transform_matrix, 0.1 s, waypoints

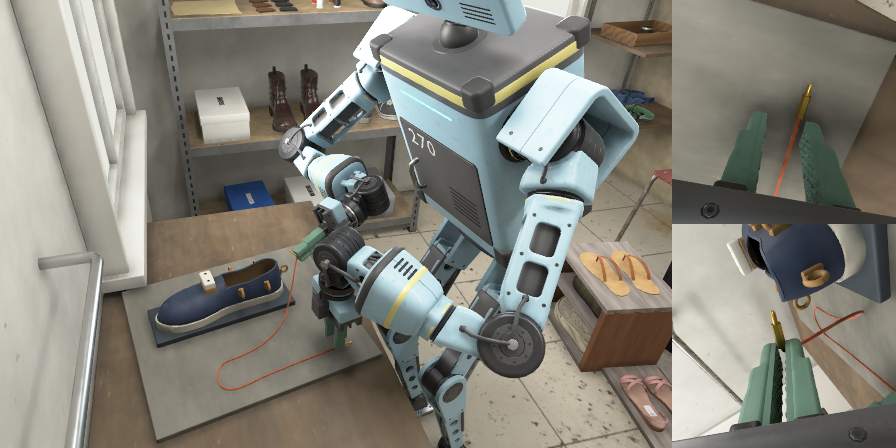R 408 -24 128, 92 22 -31, -34 13 -93, 5. L 411 139 37, 1 -2 -100, -2 100 -2, 26. Base. Camera 748 771 784, -39 -73 -56, -89 45 2
right matrix: 0.168 -0.343 0.924 0.408 -0.965 0.134 0.225 -0.024 -0.201 -0.930 -0.309 0.128; gripper: 0.005
left matrix: -1.000 -0.020 0.008 0.411 -0.020 1.000 -0.023 0.139 -0.008 -0.023 -1.000 0.037; gripper: 0.026
base: 0.000 0.000 0.000

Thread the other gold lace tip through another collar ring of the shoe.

right matrix: 0.009 -0.227 0.974 0.418 -1.000 0.017 0.013 -0.023 -0.020 -0.974 -0.227 0.099; gripper: 0.000
left matrix: -1.000 -0.021 0.010 0.411 -0.021 0.999 -0.024 0.139 -0.010 -0.024 -1.000 0.036
base: -0.001 0.000 0.000
